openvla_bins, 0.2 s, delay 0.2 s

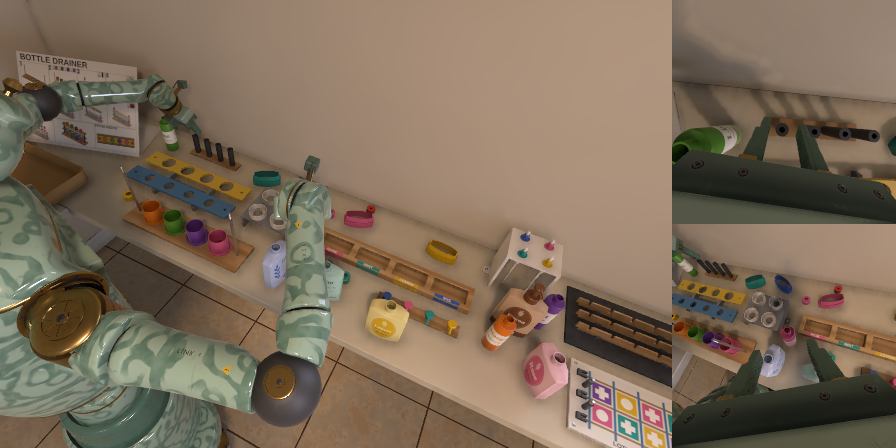R -78 -29 847, -11 3 99, 99 -1 11, 61. L -501 -333 1323, 17 32 93, 84 45 -31, 36. Base. Camera 902, 8 -67 -74

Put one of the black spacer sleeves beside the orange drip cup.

128 128 128 128 128 128 143 127 135 134 128 128 128 83 128 128 128
